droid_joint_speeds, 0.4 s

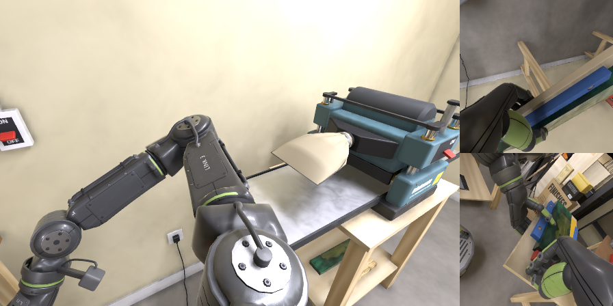R joints 101 66 -118 119 105 -39 -34, 385 -194 931, 1 0 -100, 27 96 0, 0, tips 13 43 120, 25 47 125, 4 50 126, -10 41 60, -22 40 54. L joints 59 12 -105 118 -6 -95 -85, 417 -55 928, 96 -26 12, -12 2 99, 30, tips 15 -27 124, 22 -72 126, 4 -73 126, -13 -73 122, -28 -71 110. Torso joints 441. Base. Head -80 30. Camera 37 -94 1435, 15 -85 -50, -98 -17 0

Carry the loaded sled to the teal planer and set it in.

[0.01, 0.04, 0.00, 0.03, -0.01, 0.00, -0.01, 1.00, 0.000, 0.000, 0.000, 0.000, 0.000, 0.000, 0.000, 0.000, 0.000, 0.000, 0.000, 0.000, 0.000, 0.000, 0.000, -0.01, -0.03, -0.01, 0.01, -0.01, -0.04, -0.01, 0.84, 0.000, 0.000, 0.000, 0.000, 0.000, 0.000, 0.000, 0.000, 0.000, 0.000, 0.000, 0.000, 0.000, 0.000, 0.000, 0.000, -0.024, -0.003, 0.005, 0.00, 0.00]
